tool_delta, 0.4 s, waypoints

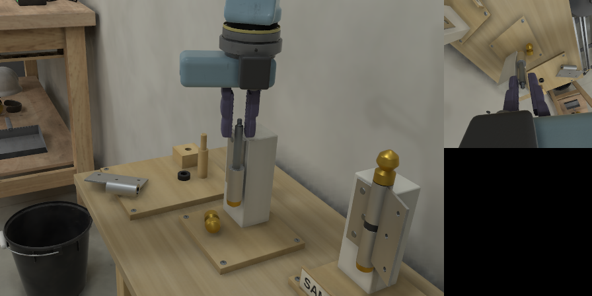R 38 220 533, 1 100 0, -99 1 -11, 16. Camera 371, 2 43 90, 100 -5 0

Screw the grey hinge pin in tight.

R495503501500500394500
